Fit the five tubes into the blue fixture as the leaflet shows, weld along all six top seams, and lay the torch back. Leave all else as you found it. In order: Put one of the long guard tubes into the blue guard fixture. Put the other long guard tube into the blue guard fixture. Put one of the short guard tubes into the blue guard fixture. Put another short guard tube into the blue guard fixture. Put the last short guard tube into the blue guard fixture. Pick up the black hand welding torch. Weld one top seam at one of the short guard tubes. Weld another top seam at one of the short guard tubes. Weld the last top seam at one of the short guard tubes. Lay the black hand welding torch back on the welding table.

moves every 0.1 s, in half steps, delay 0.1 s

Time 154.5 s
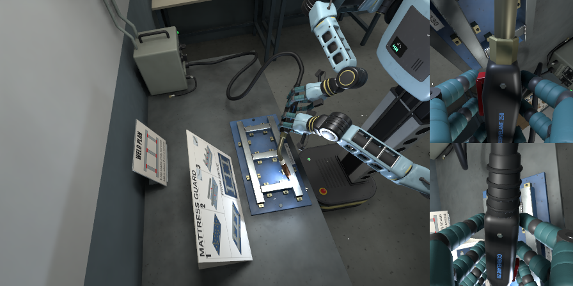C556 R562662401440575528578562501029t519479631i519524631m481522630r481477631e582594456 L555671383460568562416446506039t519524630i519469631m481468631r481523630e637644303

R506492495i502454472m501459478 L504496495
R506492495i502454472m501459478
R506494495i502454472m501459478 L505496496
R506494495i502454472m501459478 L505498496
Ri502454472m501459478 L505498496
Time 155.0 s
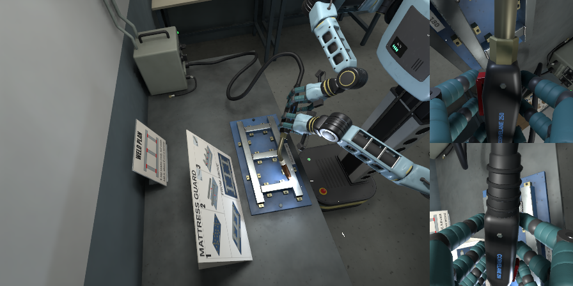C556 R562662401440575528578562501029t519479631i519524631m481522630r481477631e582594455 L554671383460568562416446506039t519524630i519469631m481468631r481523630e637644303

R506492495i502454472m501459478 L505498496
R506492495i502454472m501459478 L505496496
R508492494i502454472m501459478 L505496496
Ri502454472m501459478 L505498496
Ri502454472m501459478 L505498496
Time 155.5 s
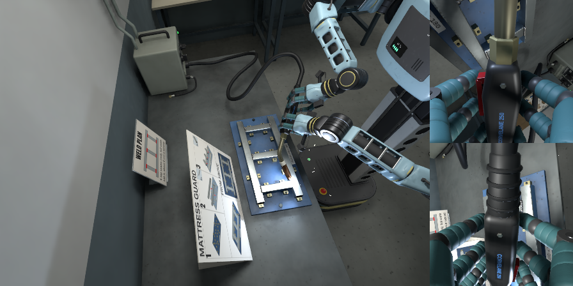C556 R562662400440575528578562501029t519479631i519524631m481522630r481477631e582594455 L555671382460568562416446506039t519524630i519469631m481468631r481523630e638644303

R506494495i502454472m501459478 L505498496
R506494495i502454472m501459478 L504498495
Ri502454472m501459478
R506492495i502454472m501459478 L505496496
R506492495i502454472m501459478 L505496496
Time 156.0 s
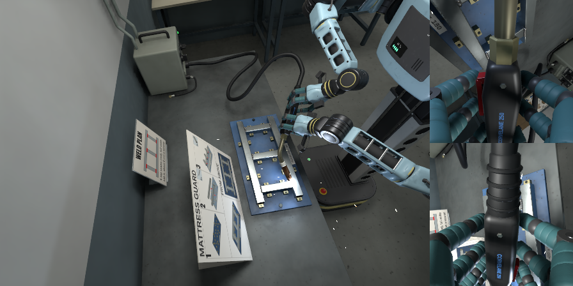C556 R562662399440575528578562501029t519479631i519524631m481522630r481477631e582594454 L555671381460568562416446506039t519524630i519469631m481468631r481523630e638643302

Ri502454472m501459478 L505496496
R506492495i502454472m501459478 L505498496
R506494495i502454472m501459478 L504498495
R506494495i502454472m501459478
R506492495i502454472m501459478
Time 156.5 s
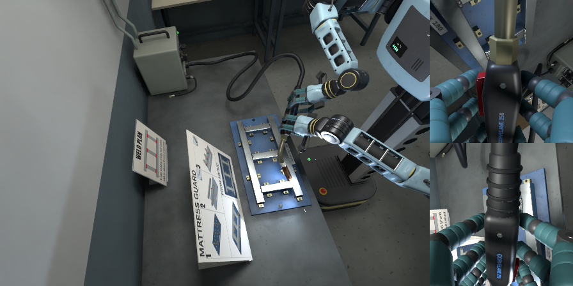C556 R562662398440575528578562501029t519479631i519524631m481522630r481477631e582594453 L555671381460568562416446506039t519524630i519469631m481468631r481523630e639643302

R506492495i502454472m501459478 L505496496
Ri502454472m501459478 L505496496
R506492495i502454472m501459478 L505496496
R506494495i502454472m501459478 L504498495
R506494495i502454472m501459478
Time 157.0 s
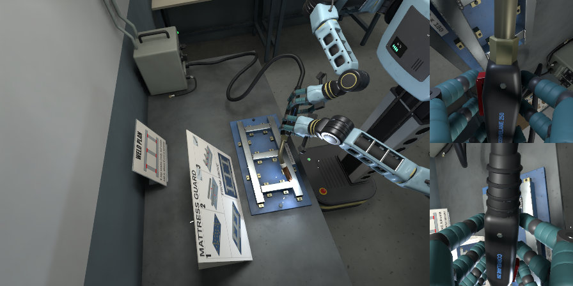C556 R562662398440575528578562501029t519479631i519524631m481522630r481477631e582595453 L555671380460568562416446506039t519524630i519469631m481468631r481523630e639643302

R506494495i502454472m501459478 L505498496
R506492495i502454472m501459478 L505496496
Ri502454472m501459478 L505496496
R506492495i502454472m501459478 L505496496
R506492495i502454472m501459478
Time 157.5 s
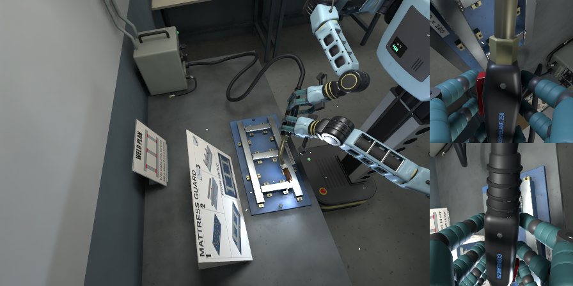C556 R562662397440575528578562501029t519479631i519524631m481522630r481477631e582595452 L555671379460568562416446506039t519524630i519469631m481468631r481523630e639643301

Ri502454472m501459478 L505498496
R506492495i502454472m501459478 L505498496
Ri502454472m501459478 L504498495
R506492495i502454472m501459478
R506492495i502454472m501459478 L505496496
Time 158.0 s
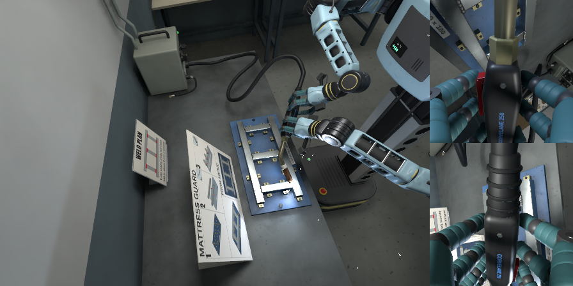C556 R562662396440575528578562501029t519479631i519524631m481522630r481477631e583595451 L555671378460568562416446506039t519524630i519469631m481468631r481523630e640643301

Ri502454472m501459478 L505496496
R508494497i502454472m501459478 L505496496
R506494495i502454472m501459478 L505498496
R506494495i502454472m501459478 L504498495
Ri502454472m501459478
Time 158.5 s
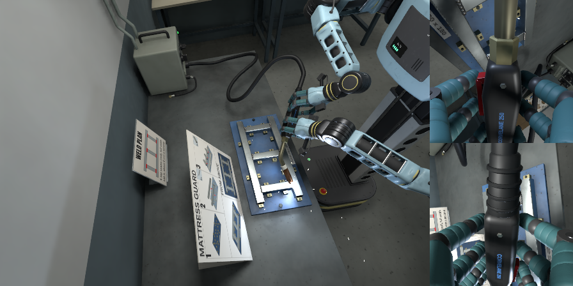C556 R562662396440575528578562501029t519479631i519524631m481522630r481477631e583595451 L555671378460568562416446506039t519524630i519469631m481468631r481523630e640642300

Ri502454472m501459478
Ri502454472m501459478
Ri502454472m501459478
Ri502454472m501459478
Ri502454472m501459478
R506488501i502454472m501459478 L502494503t500493498i500516496m500511498r500487496
R500480510i502454472m501459478 L498486511t500499500i500503500m500502500r500498500
R498468514i502454472m501459478 L495472516t500502500i500498500m500498500r500502500
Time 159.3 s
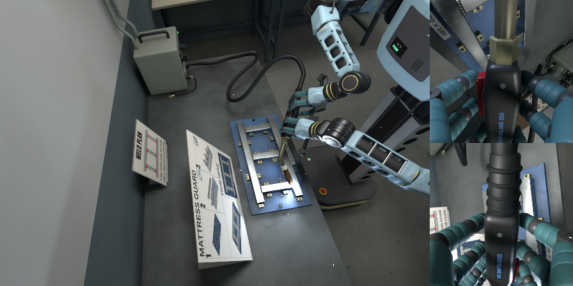C556 R562662396440575528578562501029t519479631i519524631m481522630r481477631e583595451 L555671378460568562416446506039t519524630i519469631m481467631r481524630e640642300

R499454513i502454472m501459478 L495458514t500504500i500497500m500496500r500504500
R503450508i502454472m501459478 L502448499t500510500i500493500m500494500r500511500
R506462501i502454472m501459478 L514442472t500522500i500479499m500482499r500524499
R498480507505498506500i502454472m501459478 L524442445t500529501i500470499m500470498r500530500
R475500531498508507500i502454472m501459478 L529444422497500500500i500481499m500475498
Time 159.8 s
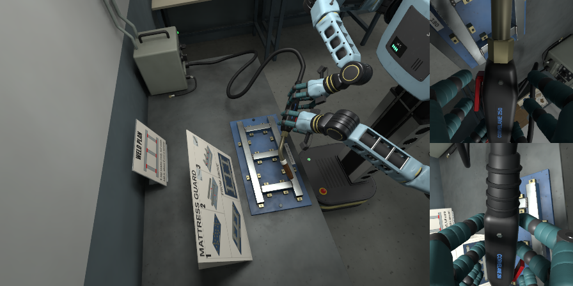C556 R561655398440575528579562501029t519479631i519524631m481522630r481477631e583591454 L555661377460568561416445506070t519541631i519455632m481453631r481540631e638640300

R454514556488518507500i502454472m501459478 L522456412490498500500m500492500r500513500
R442524577484524505500i502454472m501459478 L507482408478494501500i500500499m500504501
R440528584481528504500i502454472m501459478 L492506412468490501500i500501500
R443528584480530503500i502454472m501459478 L485522412461488501500m500504500
R445530580480532503500i502453472m501458478 L482528411458486501500m500502500
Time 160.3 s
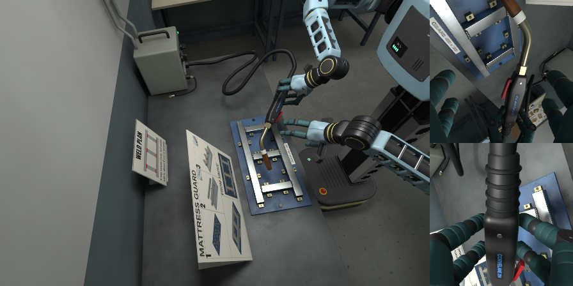C556 R549661413447580527577559475029t518479631i519524631m481522630r481477631e581595470 L555657356457576548417446511100t519558631i519442631m481441631r481558631e644631291

R444532576480534503500i502453472m501458478 L481530410458486501500
R444534573480534500500i502453472m501458478e507520557 L479530411458486501500
R442536570480534500500i502453472e507524547 L479530411458486501500
R441538565478534501500i502453471m501458477e508524541 L481530413458486501500
R442542563478534501500i502454472m501458477e506526535 L481530417458486501500
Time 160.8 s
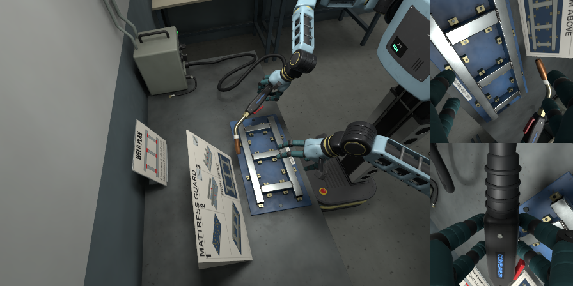C556 R536671428457587525567549445029t518479631i519524631m481523630r481477631e583600484 L550664336453586519415450518100t519558631i519442631m481442631r481558631e644628290

R442544560478534501500i502454472e508530528 L485526429464488502500
R440546557478534501500i502454472e505532516 L491516454476492501500
R437550553478534501500i502454472e503536508
R435554550476534501500i501454472e501538502 L502502493496498501500
R434558546476534501500i501454472e500542490
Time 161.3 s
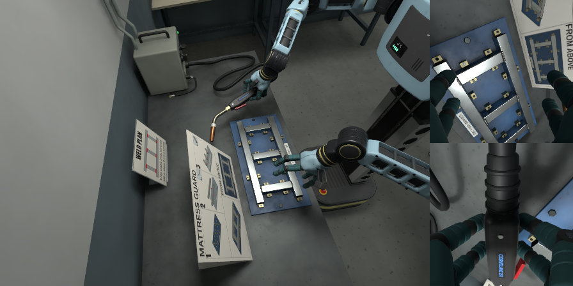C556 R522683440465592518551535421029t518479630i519524631m481523631r481478630e584608489 L548668327452588502415453522100t519558631i519442631m481442631r481558631e642628291

R433560544476536501500i501454472e495546476
R434562541478534501500t500529486i501454472m500457476e498548467
R436564537478532501500i501454472e496552454
R442556530480528503500i501453472m500456476e497550445
R455542523484524502500i501453472e498540447
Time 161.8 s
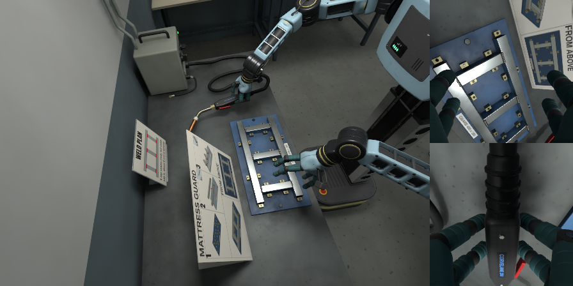C556 R509697447472595510532519407029t518479630i519524631m481523631r481478630e584616484 L547668327452588502415453521100t519558631i519442631m481442631r481558631e643628291

R470524517490516503500i501453472m500456475e497528455
R485508511i501453471e497516472
Ri501452470m500455474e499506486
Ri501452470
R503492500501500504500i501452471
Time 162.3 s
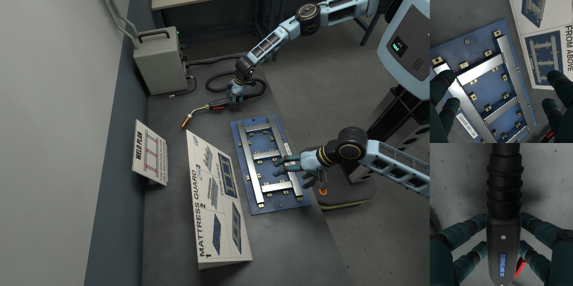C556 R503702450473596507523513403029t518480630i519525631m481524631r481479630e584622476 L548668327452588502415453521100t519558631i519442631m481442631r481558631e643628291

Ri501452471
Ri501452471
Ri501452471
Ri501452471
R504492502i501452471
Ri501452471
R505492504i501452471
R504492502i501452471
